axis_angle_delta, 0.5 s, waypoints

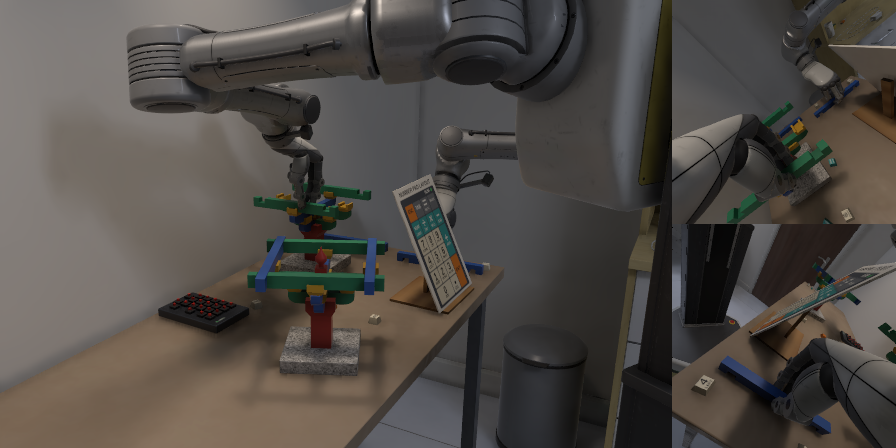R 578 -136 804, 0 0 -100, -50 86 0, 9, tips 16 37 134, 25 62 136, 6 63 135, -11 47 60. L 653 155 955, 2 1 -100, -49 87 0, 9, tips 16 -37 134, 25 -63 135, 7 -63 136, -11 -47 60. Base. Camera -464 739 1288, 83 -48 -29, -51 -86 0

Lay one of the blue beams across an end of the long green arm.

right position: 0.4 0.0 2.6; gripper: 0.0; thumb: 0.2 1.5 -0.5; index: -0.2 -0.9 -0.3; middle: 0.0 -0.6 -0.3; ring: 0.0 -0.1 0.0
left position: 0.0 0.0 0.0; gripper: 0.0; thumb: 0.0 -0.1 0.0; index: 0.0 0.0 0.0; middle: 0.0 0.0 0.0; ring: 0.0 0.0 0.0
base: 0.0 0.0 0.0
